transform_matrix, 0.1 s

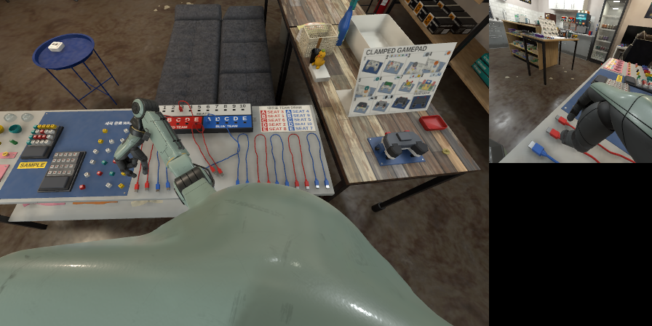R 323 504 70, -38 -23 -90, -52 86 0, 11, tips 20 35 149, 21 78 150, 8 52 89, -13 49 80. Base. Camera 92 14 786, 45 11 -88, 23 -97 0
matrix: -0.767 -0.516 -0.382 0.323 -0.464 0.857 -0.227 0.504 0.444 0.003 -0.896 0.070; gripper: 0.011; thumb: 0.020 0.035 0.149; index: 0.021 0.078 0.150; middle: 0.008 0.052 0.089; ring: -0.013 0.049 0.080
base: 0.000 0.000 0.000

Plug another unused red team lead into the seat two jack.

matrix: -0.723 -0.508 -0.469 0.308 -0.428 0.861 -0.273 0.492 0.543 0.003 -0.840 0.044; thumb: 0.019 0.035 0.148
